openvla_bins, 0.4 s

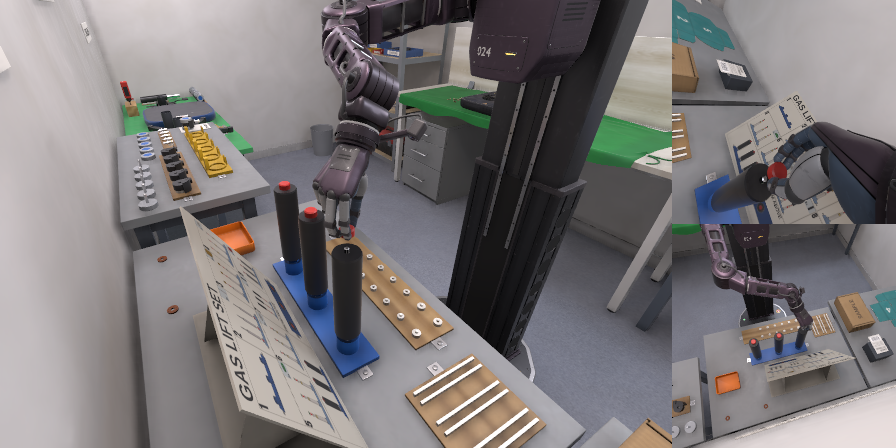R 17 4 513, 2 84 54, -49 48 -72, 17, tips 13 25 104, 20 54 106, 5 55 105, -8 35 47, -18 36 42. Base. Camera 561, -2 -84 -54

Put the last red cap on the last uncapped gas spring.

128 144 139 124 126 131 8 129 127 129 128 128 128 128 128 128 127 129 128 128 128 128 128 128 128
